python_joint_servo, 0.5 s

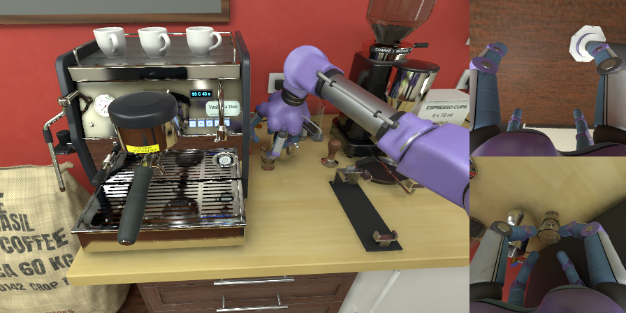R joints 66 28 32 37 -91 -32, 813 -650 1011, 37 -18 -91, 78 59 20, 67, tips 0 -43 178, 43 0 179, 0 43 179, -43 0 179. L joints -1 137 118 -70 81 -93, 444 406 1199, 0 0 -100, 0 -100 0, 195, tips 0 110 179, 110 0 179, 0 -110 179, -110 0 179. Camera 489 -79 1410, 52 -63 -57, -78 -63 0
right.servo_j([1.159, 0.491, 0.551, 0.650, -1.584, -0.554])
right.gripper.move(0.067)
right.move_thumb(0.000, -0.043, 0.178)
right.move_index(0.043, 0.000, 0.179)
right.move_middle(0.000, 0.043, 0.179)
right.move_ring(-0.043, 0.000, 0.179)
left.servo_j([-0.024, 2.393, 2.055, -1.224, 1.421, -1.630])
left.gripper.move(0.195)
left.move_thumb(0.000, 0.110, 0.179)
left.move_index(0.110, 0.000, 0.179)
left.move_middle(0.000, -0.110, 0.179)
left.move_ring(-0.110, 0.000, 0.179)

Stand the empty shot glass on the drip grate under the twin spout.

right.servo_j([1.141, 0.490, 0.549, 0.647, -1.560, -0.561])
